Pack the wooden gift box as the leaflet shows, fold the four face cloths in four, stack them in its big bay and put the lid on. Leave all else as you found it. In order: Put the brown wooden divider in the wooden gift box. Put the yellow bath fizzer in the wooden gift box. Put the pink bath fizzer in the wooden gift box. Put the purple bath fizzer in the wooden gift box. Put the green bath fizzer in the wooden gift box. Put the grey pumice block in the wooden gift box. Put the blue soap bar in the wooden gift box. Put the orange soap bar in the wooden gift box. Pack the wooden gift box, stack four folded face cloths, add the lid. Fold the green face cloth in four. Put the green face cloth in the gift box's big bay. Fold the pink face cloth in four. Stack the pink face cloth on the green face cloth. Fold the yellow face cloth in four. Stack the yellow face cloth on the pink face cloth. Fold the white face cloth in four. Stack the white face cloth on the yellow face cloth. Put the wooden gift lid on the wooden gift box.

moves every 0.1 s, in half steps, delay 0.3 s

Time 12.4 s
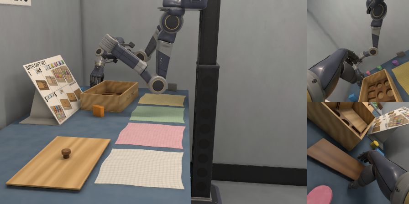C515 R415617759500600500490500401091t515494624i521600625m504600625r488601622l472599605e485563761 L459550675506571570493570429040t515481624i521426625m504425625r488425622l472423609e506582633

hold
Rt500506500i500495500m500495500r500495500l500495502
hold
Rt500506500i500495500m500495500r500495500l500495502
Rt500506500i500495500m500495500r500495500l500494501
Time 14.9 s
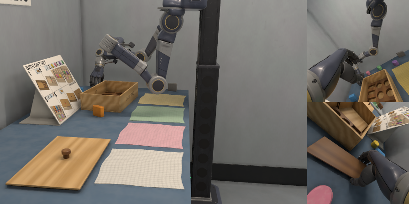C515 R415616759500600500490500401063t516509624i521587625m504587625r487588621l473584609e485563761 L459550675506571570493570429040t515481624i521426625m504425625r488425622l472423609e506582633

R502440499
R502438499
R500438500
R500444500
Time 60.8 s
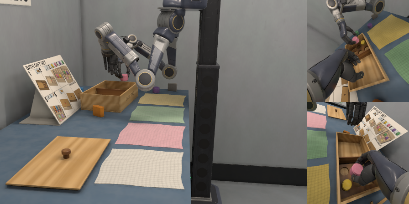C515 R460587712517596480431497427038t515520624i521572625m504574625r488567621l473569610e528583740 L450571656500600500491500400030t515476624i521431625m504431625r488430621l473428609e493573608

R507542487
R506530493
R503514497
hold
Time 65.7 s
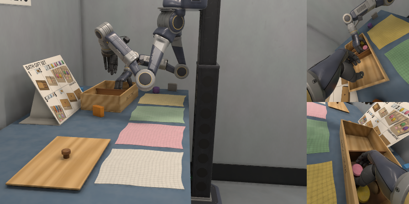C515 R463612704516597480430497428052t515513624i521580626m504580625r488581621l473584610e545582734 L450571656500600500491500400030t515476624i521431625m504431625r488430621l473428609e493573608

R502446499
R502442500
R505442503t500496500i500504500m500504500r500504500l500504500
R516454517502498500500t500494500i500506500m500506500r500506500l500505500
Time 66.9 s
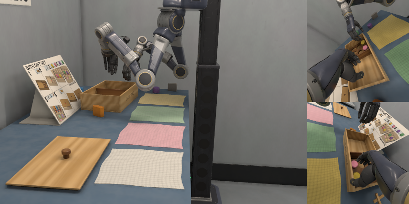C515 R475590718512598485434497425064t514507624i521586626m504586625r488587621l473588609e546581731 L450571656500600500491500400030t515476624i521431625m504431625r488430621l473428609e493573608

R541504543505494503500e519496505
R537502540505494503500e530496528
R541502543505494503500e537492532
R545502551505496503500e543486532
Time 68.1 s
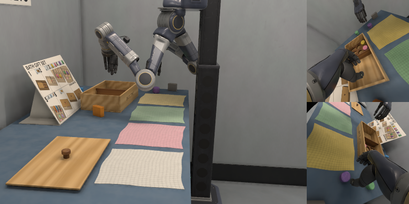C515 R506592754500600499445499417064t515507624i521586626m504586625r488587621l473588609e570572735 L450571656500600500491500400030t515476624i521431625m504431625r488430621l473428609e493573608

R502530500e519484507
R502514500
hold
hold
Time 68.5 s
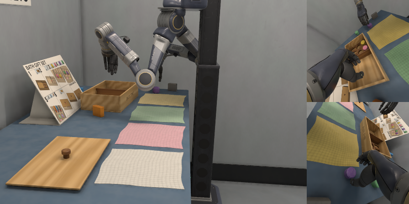C515 R507603755500600499445500416064t515507624i521586626m504586625r488587621l473588609e580564739 L450571656500600500491500400030t515476624i521431625m504431625r488430621l473428609e493573608

R500502500
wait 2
R500508500
R500514500
R502522500
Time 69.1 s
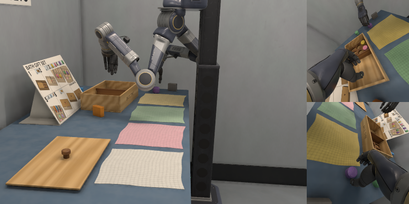C515 R507604755500600500445500416064t515507624i521586626m504586625r488587621l473588609e581563739 L450571656500600500491500400030t515476624i521431625m504431625r488430621l473428609e493573608

R504528501
R502530500502500500500
R502530500
R502524500
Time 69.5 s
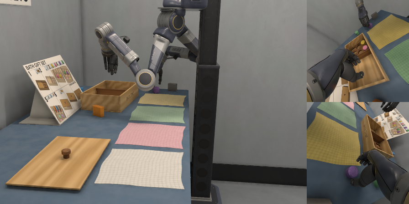C515 R507607755500600500445500416064t515507624i521586626m504586625r488587621l473588609e581563739 L450571656500600500491500400030t515476624i521431625m504431625r488430621l473428609e493573608

R501518502
R502510500
hold
hold
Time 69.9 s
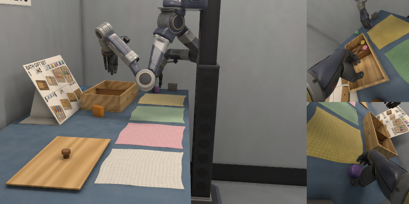C515 R508613756500600500445500416064t515507624i521586626m504586625r488587621l473588609e581563738 L450571656500600500491500400030t515476624i521431625m504431625r488430621l473428609e493573608

hold
R500502500
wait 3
Rt500506500i500496500m500495500r500495500l499497500
Rl499497500
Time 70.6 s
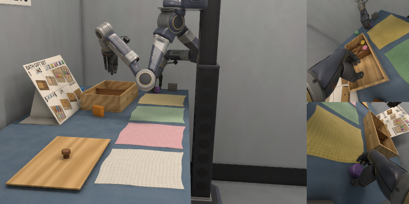C515 R508614756500600500445500416064t515507624i521586626m504586625r488587621l473588609e581563738 L450571656500600500491500400030t515476624i521431625m504431625r488430621l473428609e493573608

Ri500495500m500495500r500495500l499499499
Rt500505500i500495500m500495500r500495500l499502499
Ri500495500r500495500l499503498
Rt500504500i500495500m500495500r500495500l499505498
Rt500504500i500495500m500496500r500495500l499508498
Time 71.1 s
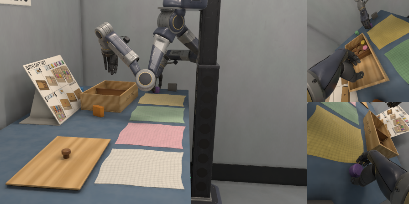C515 R508614756500600500445500416052t515513624i521581626m504580625r488581622l473583611e581563738 L450571656500600500491500400030t515476624i521431625m504431625r488430621l473428609e493573608

Rt500504500i500495500m500496500r500495500
Rt500504500i500494500m500496500r500495500
Rt500499500i500494500m500496500r500495500
Rt500503500i500498500m499500500
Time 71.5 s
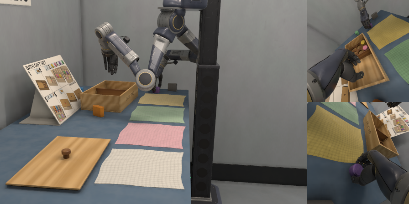C515 R508614756500600500445500416042t515518624i521574626m504575625r488574622l473588610e581563738 L450571656500600500491500400030t515476624i521431625m504431625r488430621l473428609e493573608

Rt501511499i500496499m500499500
Rt502519497i499494498m500498499
Ri499492498m500497499
Rt501518496i499489497m500494498r499497500
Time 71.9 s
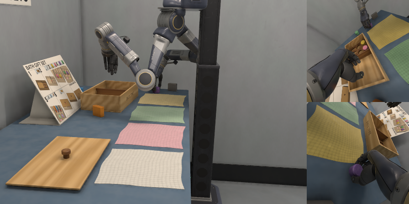C515 R508614756500600500445500416040t515518625i521572626m504574625r488570622l472590609e581563738 L450571656500600500491500400030t515476624i521431625m504431625r488430621l473428609e493573608

Rt501516497i500488498
Rr500498500
hold
hold
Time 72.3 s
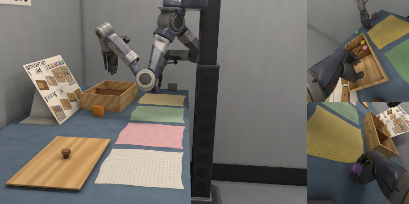C515 R508614756500600500445500416038t515521624i521573625m504574625r487568622l472590609e581563738 L450571656500600500491500400030t515476624i521431625m504431625r488430621l473428609e493573608

R502490500
R500478500
R498464500
R499448498
R493432496
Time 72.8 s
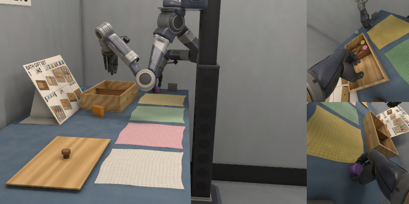C515 R508613756500600500445500416038t515520624i522573626m504574625r488567622l472590609e581563738 L450571656500600500491500400030t515476624i521431625m504431625r488430621l473428609e493573608

R487422493e502496540
R480424489498502500500e512486565
R473434485498504500500e506484574
R454458472500508500500e488498565
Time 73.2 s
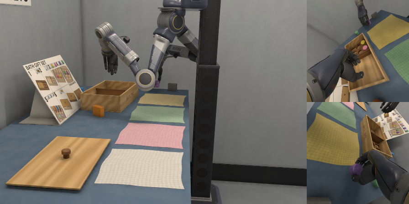C515 R507602755500600501445500416038t515520624i522573626m504574625r488567622l472590609e580564739 L450571656500600500491500400030t515476624i521431625m504431625r488430621l473428609e493573608

R434484460500514500500e461522546
R423496455500518502500
R421498455500518502500
R421498455500516500500
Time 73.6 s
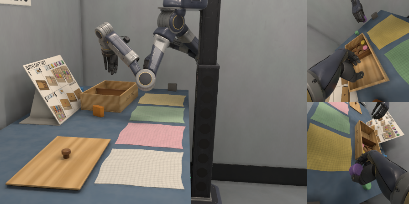C515 R500588751500600500442500418038t515520624i522573626m504574625r488567622l472590609e580561754 L450571656500600500491500400030t515476624i521431625m504431625r488430621l473428609e493573608

R421500453500516500500
R421500453500518502500
R423500455500518502500
R423498455501518502500
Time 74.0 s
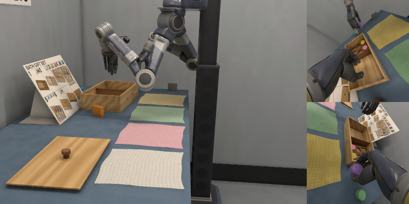C515 R482587741501600500432500426038t515520624i522573626m504574625r488567622l472590609e564572758 L450571656500600500491500400030t515476624i521431625m504431625r488430621l473428609e493573608

R425500456501516502500
R436510461500514500500
R448520468500510500500t500517496m501494499
R466534481501506502500
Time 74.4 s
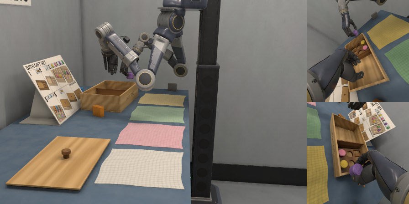C515 R465587731500600500423500436038t515520624i522573626m504574625r488567622l472590609e544581748 L450571656500600500491500400030t515476624i521431625m504431625r488430621l473428609e493573608

R482544491
R491542496500500502500
R495530497
R499516498
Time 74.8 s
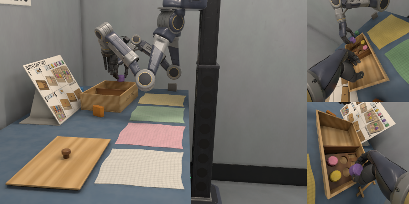C515 R453591724501600500418500443038t514520624i522573626m504574625r488567622l472590609e535583737 L450571656500600500491500400030t515476624i521431625m504431625r488430621l473428609e493573608

hold
R502500500
hold
Rt502516497
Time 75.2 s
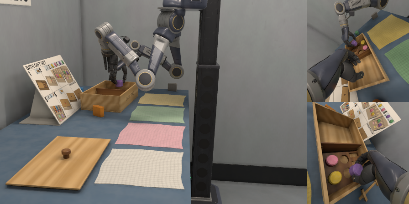C515 R451598723500600500418500443038t514520624i522573626m504574625r488567622l472590609e538583743 L450571656500600500491500400030t515476624i521431625m504431625r488430621l473428609e493573608

hold
hold
R502506500
R502514499
R502522499
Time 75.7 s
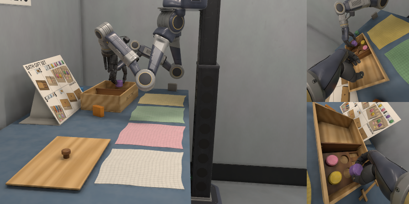C515 R451598723500600500418500443038t514520624i522573626m504574625r488567622l472590609e538583743 L450571656500600500491500400030t515476624i521431625m504431625r488430621l473428609e493573608

R502526499
R504526501t503517496
R504526501
R502524499
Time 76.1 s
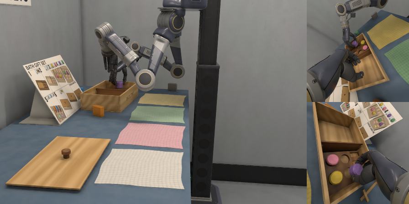C515 R451601723500600500418500443038t515520624i522573626m504574625r488567622l472590609e540582746 L450571656500600500491500400030t515476624i521431625m504431625r488430621l473428609e493573608

R500522498
R500516500
R502512500
R502512500
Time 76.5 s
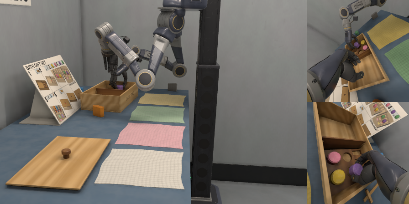C515 R451606723500600500418500443038t516520624i522573626m504574625r488567622l472590609e543581750 L450571656500600500491500400030t515476624i521431625m504431625r488430621l473428609e493573608

R502512500
R502510500
R502510500
R502510500t500517497m500494499
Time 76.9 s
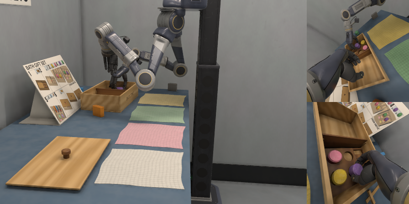C515 R451609723500600500418500443038t516520624i522573626m504574625r488567622l472590609e544581752 L450571656500600500491500400030t515476624i521431625m504431625r488430621l473428609e493573608

R500506500
R500502500
hold
hold
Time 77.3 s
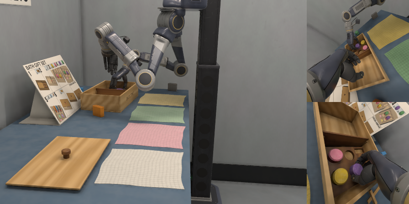C515 R451611723500600500418500443038t516520624i522573626m504574625r488567622l472590609e544580753 L450571656500600500491500400030t515476624i521431625m504431625r488430621l473428609e493573608

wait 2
Rt501509498i499494499m500497499
R502502500t501500500i500499500m500499500
Rt500498500i500502500m500502500r500502500l500501499
Rt500498500i500503500m500503500r500503500l500503499
Rt500497500i500504500m500504500r500505500l500504498
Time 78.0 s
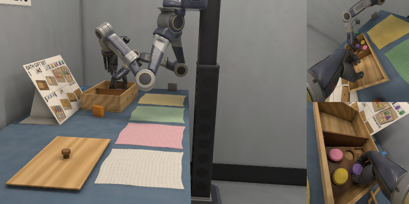C515 R451612723500600500418500443038t515520625i522573626m504574626r488567622l472590609e544580753 L450571656500600500491500400030t515476624i521431625m504431625r488430621l473428609e493573608

Rt500494500i500507500m500506500r500511500l499507497
Rt500496500i500505500m500504500r500511500l500504498
Rl500502499
Rl500499500
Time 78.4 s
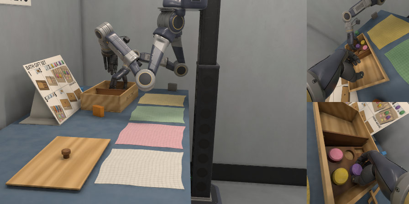C515 R451612723500600500418500443044t515517625i522576626m504577626r488570622l472591608e544580753 L450571656500600500491500400030t515476624i521431625m504431625r488430621l473428609e493573608

Rm500499500l499498501
Rl499500500
Rl499497500
Rl500495500
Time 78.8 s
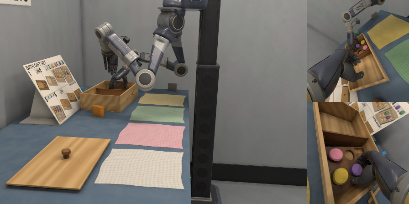C515 R451612723500600500418500443053t515513625i522581626m504581626r488580622l473590609e544580753 L450571656500600500491500400030t515476624i521431625m504431625r488430621l473428609e493573608

Rl500496500
Rl499500499
R500498498l499503498
R500490498l499503498
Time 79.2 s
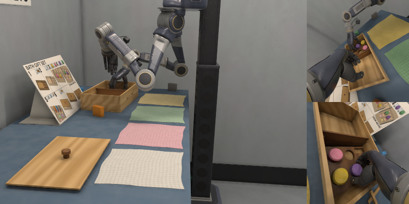C515 R451612723500600500418500443052t515513625i522581626m504580626r488581622l473582611e544580753 L450571656500600500491500400030t515476624i521431625m504431625r488430621l473428609e493573608

R502480500l499503498
R502472500l499503498
R500462500l499503498
R500448500l499504498
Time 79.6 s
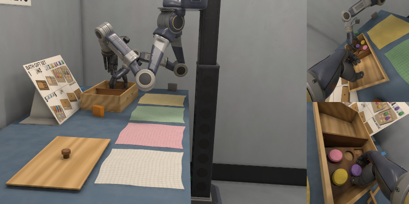C515 R451610723500600500418500443052t515513625i522581626m504580626r488581622l473580611e544580752 L450571656500600500491500400030t515476624i521431625m504431625r488430621l473428609e493573608

R502440500l499504498
R503438503l499504498
R508448518499498498500t500494500i499506500m500506500r500506500l500506499
R518468544499494496500
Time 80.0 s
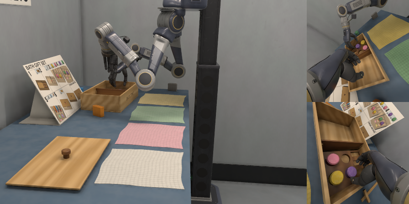C515 R451600723500600500418499443052t515513625i522581626m504580626r488581622l474580612e541582747 L450571656500600500491500400030t515476624i521431625m504431625r488430621l473428609e493573608

R525486564497492495500
R529496580495492495500l499504499
R527500573495492497500l499504499
R519500548497494497500l499504499e456494470
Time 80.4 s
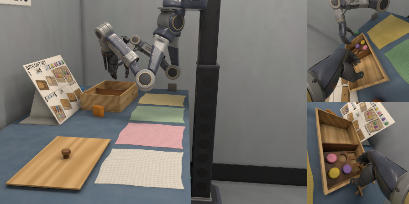C515 R454590729501600499420500440062t515508625i521586626m504585626r488586622l474584611e533583734 L450571656500600500491500400030t515476624i521431625m504431625r488430621l473428609e493573608

R513502530499496498500l499504499e464494478
R512502526500496498500l500502499
R511502528500498498500
R509500529500498498500e487500517
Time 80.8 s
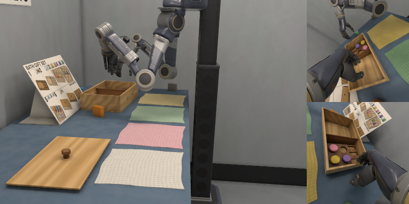C515 R458590742504600495423500437064t515507625i521586626m504586626r488587622l473588610e524582727 L450571656500600500491500400030t515476624i521431625m504431625r488430621l473428609e493573608

R509500529499496498500e506506541
R510502525e513506545
R512504519l500499500e515506537
R510502517498498500500e514504533
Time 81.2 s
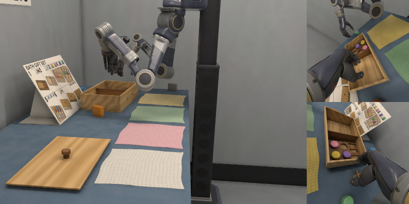C515 R460590749505600495424501435064t515507625i521587626m504586626r488587622l473589609e519582727 L450571656500600500491500400030t515476624i521431625m504431625r488430621l473428609e493573608

R508500518e511500532
R508502518e511500530
R508502518498498500500e511500530
R510502519e511500530
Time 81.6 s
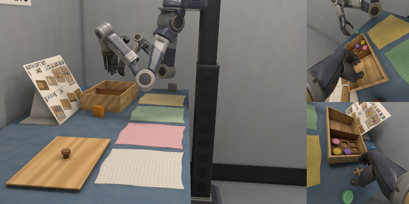C515 R462590753506600494425500433064t515507625i521587626m504586626r488587622l473588609e522583736 L450571656500600500491500400030t515476624i521431625m504431625r488430621l473428609e493573608

R510500519500498500500e510498527
R508502518500498498500e510498527
R509502523499498498500e512496534
R514502535499496498500e515494545
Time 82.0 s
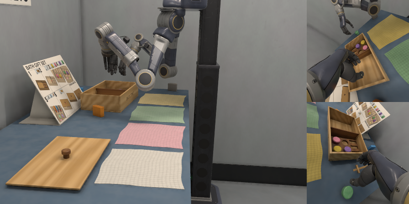C515 R463590757506600493426500433064t515507625i521587626m504586626r488587622l473588609e525583742 L450571656500600500491500400030t515476624i521431625m504431625r488430621l473428609e493573608

R518500544497494497500e518492552
R519500546e520490552
R520510544496496499500e520490542
R518524542497496497500e516492527
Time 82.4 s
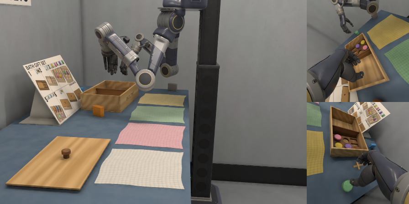C515 R466590763508599493428501430064t515507625i521587626m504586626r488587622l473588609e527582750 L450571656500600500491500400030t515476624i521431625m504431625r488430621l473428609e493573608

R512538532499496498500
R506552516
R501554502
R500542498
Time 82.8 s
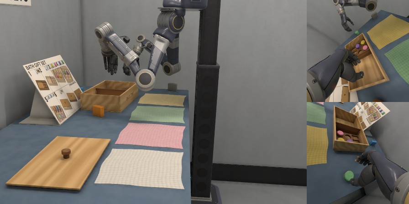C515 R469593773510599490430500428064t515507625i521587626m504586626r488587622l473588609e531580759 L450571656500600500491500400030t515476624i521431625m504431625r488430621l473428609e493573608

R502526499
R502512500
hold
hold
